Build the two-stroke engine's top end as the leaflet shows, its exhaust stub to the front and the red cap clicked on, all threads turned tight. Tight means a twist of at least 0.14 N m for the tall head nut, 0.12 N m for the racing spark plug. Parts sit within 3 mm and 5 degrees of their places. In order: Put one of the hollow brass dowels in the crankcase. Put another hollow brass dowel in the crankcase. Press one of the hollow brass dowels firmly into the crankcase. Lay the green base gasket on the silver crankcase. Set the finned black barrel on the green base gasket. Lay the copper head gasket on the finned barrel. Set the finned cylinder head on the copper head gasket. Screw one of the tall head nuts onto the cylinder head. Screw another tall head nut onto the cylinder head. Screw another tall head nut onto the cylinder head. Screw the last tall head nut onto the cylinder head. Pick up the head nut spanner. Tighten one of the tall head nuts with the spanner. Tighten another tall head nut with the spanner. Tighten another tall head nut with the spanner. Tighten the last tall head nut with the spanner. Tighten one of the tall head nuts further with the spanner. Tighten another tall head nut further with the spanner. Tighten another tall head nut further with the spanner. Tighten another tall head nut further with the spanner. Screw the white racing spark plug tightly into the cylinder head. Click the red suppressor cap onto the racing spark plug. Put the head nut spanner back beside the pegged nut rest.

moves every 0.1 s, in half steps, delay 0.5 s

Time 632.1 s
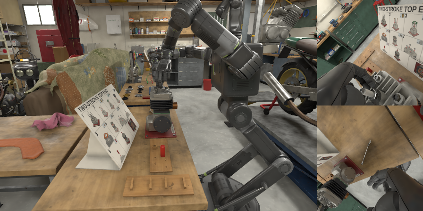C520 R496560582525500403498600500066t515506624i524587625m506588626r490540566l479539559e563523637 L502558497500600500518500598021t515471623i523436625m506434624r490460565l479461559e528475455

L501498498500610500500m500505500
L501498498502624501500t501493499i499502500m500501499r500500499l500500499
L501498498502626501500t501485496i499506498m500504497r500500497l500500498e515488418
L501498498502624501500t502479494i499509497m500507496l501500497
L501496498500624500500r500500497
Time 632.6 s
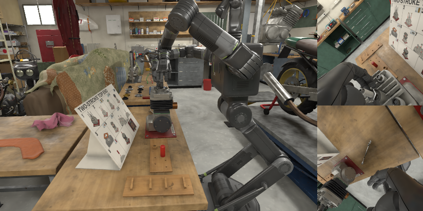C520 R495560582525500403498600500066t515506624i524587625m506588626r490540566l479539559e563523637 L502559497501600500515500599022t515474625i524435625m506439625r490460566l479461560e526478455

L500496500500624500500i499507498m499509496r500500497l501499497e513526375
L500496500502624501500r500500497
L501496498502622501500i499508498r500500497l500500498e524546380
L501498498502614501500t501483494r500500497l500500498e527540400
L501496498502602501500
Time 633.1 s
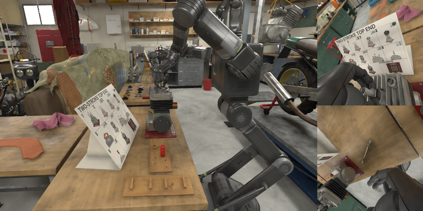C520 R496560582525500403498600500066t515506624i524587625m506588626r490540566l479539559e563524637 L502559497501600500591499541014t516469624i523438624m506441624r490460564l479461557e529475438

L503496499502592501500i499509497r500499498l500499498
L503496499502584501500
L503496499502582501500t500490497i499506498m501505498r499499498l500499498e488570465
L503496499500582500500t500488496i499507498e472596474
L504496498500588500500t500489497i499506499r500499499e461616486
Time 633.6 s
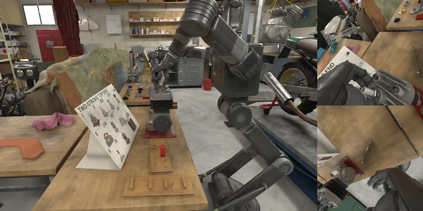C520 R495560582525500403498600500066t515506624i524587625m506588626r490540566l479539559e563523637 L502559497501600500585499447013t516468624i523437625m505443624r490460559l479460554e533484411

L504496498500596500500r500498499
L507498497502604501500i499506498
L507498497502614501500t500487496i499508497m499507497
L507498497500620500500t500488497i499507498m500506498
L505496496500626500500t501486496i499507498m500507497e445528591
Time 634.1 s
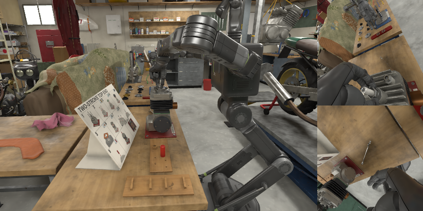C520 R495560582525500403498600500066t515506624i524587625m506588626r490540566l479539559e563523637 L501559497500600500532500405014t515468624i524438625m506442624r490459557l478458551e532498400

L505496496500628500500t502484494i498508497m500509496
L503498495500628500500t503483494i498509497e454500614
L503498495499628502500
L503496495499628502500e476470605
L503496495498626503500e488436599
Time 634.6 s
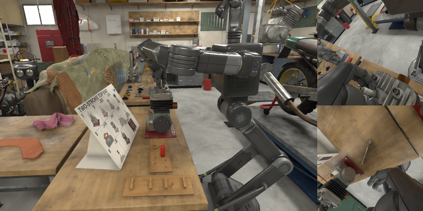C520 R495560582525500403498600500066t515506624i524587625m506588626r490540566l479539559e563523637 L502559497500600500447500415014t514468624i524438625m506441625r490457556l478458551e521517407

L502496494498626503500e504402593
L502496494498620503500e511412580
L500496493497580501500t503486496i499507498m500507497
L500496493497536501500t503484495i499508498m500508497
Lt503483494i499509497
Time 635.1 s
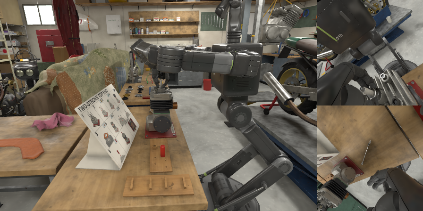C520 R495560582525500403498600500066t515506624i524587625m506588626r490540566l479539559e563523637 L502559498501600502400501503013t514468624i523438625m506442625r490457556l478458551e512518431

Lt503482494i499508497
hold
Lt502491497i499504498m500504498
Lt501500500i500500501m500501500
Lt500501500i500499500m500499500
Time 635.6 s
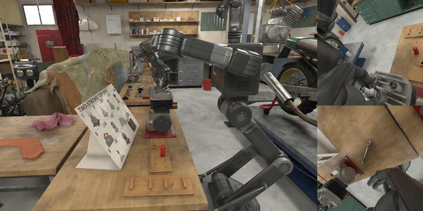C520 R495560582525500403498600500066t515506624i524587625m506588626r490540566l479539559e563523637 L502559497501600500423501564013t515468624i523438625m506442625r490457556l478458551e513504446

Lt500501500i500498500m500498500
Lt500501500i500497500m500498500
Lt501502499i500497500m500497499
Lt501505499i500496500m500491499r500500503l500500502
Lt501504500m500490499r500501504l500501503
Lt500502500m500493500r500502507l501503504
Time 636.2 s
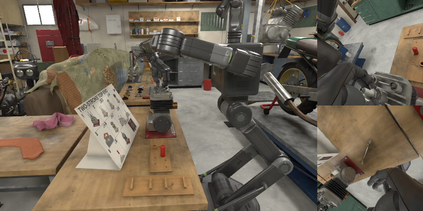C520 R495560582525500403498600500066t515506624i524587625m506588626r490540566l479539559e562523637 L502559497501600500423501564017t514471624i524438625m506441625r490457556l478458551e513504446

Lt500500501m500499501l501502505
Lm500502501r500499503l500500503
Lr500500502l500500503
L502498497502478501500t500499500r500500502e500500493
L501500498502436501500e501498477
